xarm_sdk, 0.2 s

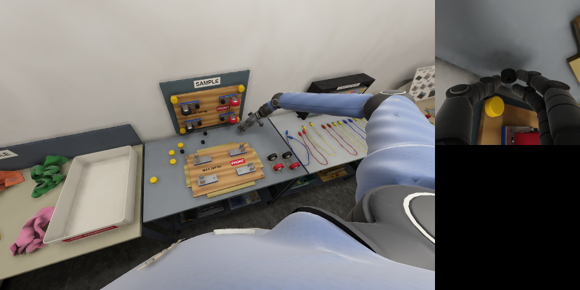R 876 -383 53, 34 43 -84, -72 69 6, 20, tips 0 -22 177, 15 24 179, -15 19 177. Camera 131 -25 865, 60 -13 -79, -22 -98 0
arm.set_servo_cartesian([875.5, -383.1, 53.1, 175.6, 32.8, -136.4])
arm.set_gripper_position(114)
arm.move_thumb(0.0, -21.5, 177.0)
arm.move_index(15.2, 23.6, 178.6)
arm.move_middle(-15.2, 19.1, 177.4)

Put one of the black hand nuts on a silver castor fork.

arm.set_servo_cartesian([831.7, -370.4, 57.6, 176.2, 30.9, -128.0])
arm.set_gripper_position(97)
arm.move_thumb(0.0, -19.3, 175.9)
arm.move_index(15.2, 20.6, 177.6)
arm.move_middle(-15.2, 20.0, 177.4)
